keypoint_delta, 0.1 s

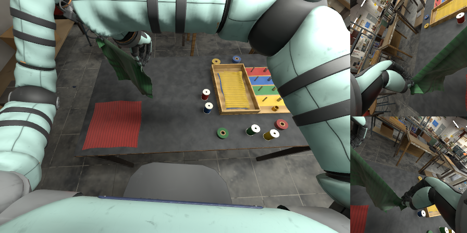R -110 285 339, -19 98 -1, 56 11 82, 0, tips 13 33 105, 18 40 105, 3 38 105. L -266 286 460, -19 98 -1, -55 -12 -82, 0, tips 14 -40 102, 17 -49 104, 3 -41 105. Base. Camera 583, -1 90 44, 100 1 0

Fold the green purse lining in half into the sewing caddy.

R480502501493498504494498503t506536478i496475484m502488492 L488501511492498504494498503t504474483i500520490m501511493 B500500500
